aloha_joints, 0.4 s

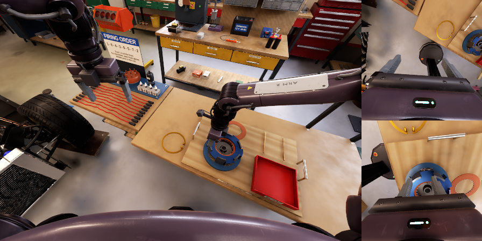R joints 108 30 -128 104 -56 8 95, 465 -137 134, 2 4 -100, 92 -39 0, 51. L joints 152 39 -135 107 -79 42 143, 450 241 404, 0 0 -100, 0 -100 0, 110. Torso joints 870. Base. Camera 132 3 695, 62 2 -78, 3 -100 0
[2.657, 0.682, -2.364, 1.870, -1.371, 0.739, 2.501, 1.00, 1.883, 0.530, -2.231, 1.822, -0.983, 0.137, 1.651, 0.46, 0.870, 0.000, 0.000, 0.000]

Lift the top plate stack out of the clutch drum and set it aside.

[2.656, 0.683, -2.364, 1.870, -1.370, 0.738, 2.501, 1.00, 1.867, 0.716, -2.226, 1.864, -1.068, 0.086, 1.501, 0.46, 0.871, 0.000, 0.000, 0.000]
